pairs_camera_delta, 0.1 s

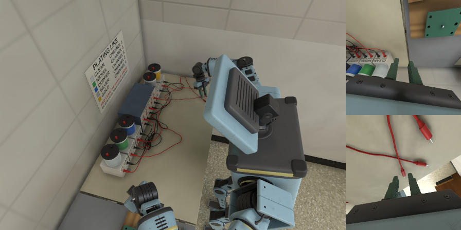R 227 -146 1505, 25 84 48, 78 -47 41, 26. L -167 349 864, -35 39 85, -58 62 -53, 26. Base. Camera 1109, 1 -64 -77

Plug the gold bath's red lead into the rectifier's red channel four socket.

R: position x=+1 y=+4 z=+2 rotation rx=+0.0 ry=+0.1 rz=+0.1 | L: position x=+0 y=+0 z=+0 | base forward=+0 left=+0 turn_left=+0.0
